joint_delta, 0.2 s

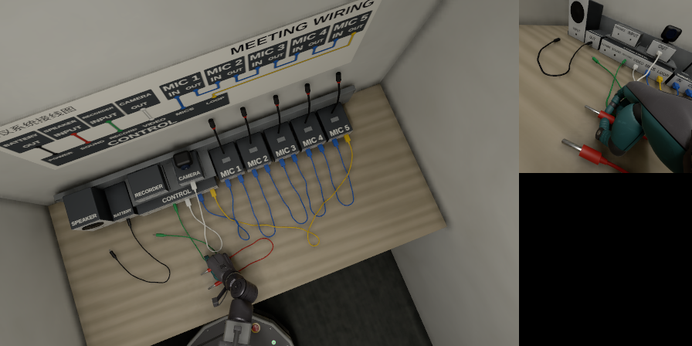R joints 33 64 42 48 -53 -58, 546 -162 6, -2 34 -94, 100 10 1, 0, tips 18 37 104, 19 58 103, 7 32 76, -8 29 71, -16 29 63. Torso joints 699. Base. Camera 560 -367 1404, 17 -7 -98, -42 -91 0

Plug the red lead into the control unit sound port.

R493531481481511565500t503520487i505482487m500500500r500500498l501500502 B500500500
